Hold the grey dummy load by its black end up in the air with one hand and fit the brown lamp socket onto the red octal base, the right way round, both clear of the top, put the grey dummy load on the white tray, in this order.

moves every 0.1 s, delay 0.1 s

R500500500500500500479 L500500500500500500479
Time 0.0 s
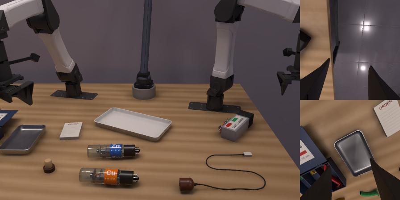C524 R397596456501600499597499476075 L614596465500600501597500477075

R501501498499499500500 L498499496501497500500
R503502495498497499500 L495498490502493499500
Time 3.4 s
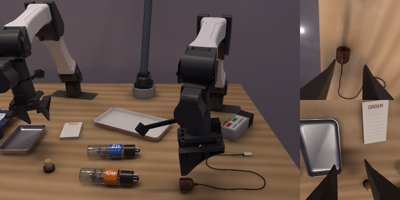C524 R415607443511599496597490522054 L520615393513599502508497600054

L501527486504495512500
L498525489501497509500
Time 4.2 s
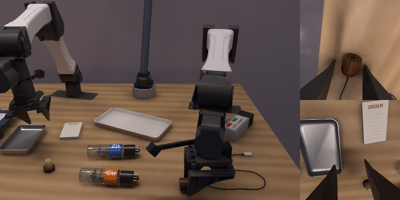C524 R415607443511599496597490522054 L521624389503600505503495600054

hold
L500504500500501500500
L504506500499501498500
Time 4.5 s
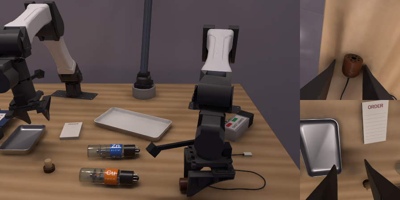C524 R415606443511599496597490522054 L521625389503600505503495600054

L505506500
L505505499
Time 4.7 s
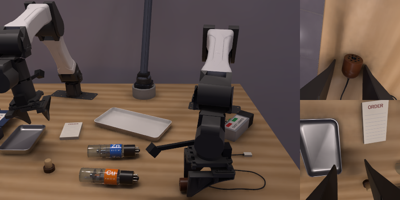C524 R415607443511599496597490522054 L521625390504600505503495600054

hold
hold
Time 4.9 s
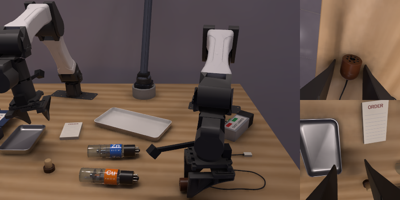C524 R415607443511599496597490522054 L522626390504600505503495600054

L502502498499501498460
L502502497499501498460
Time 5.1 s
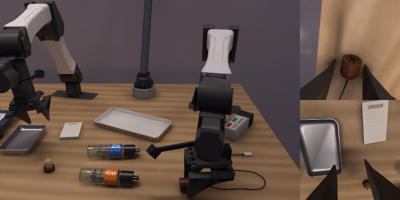C524 R415607443511599496597490522054 L522626390504600505503495600050

L502502497498501499460
L502502495498500499469
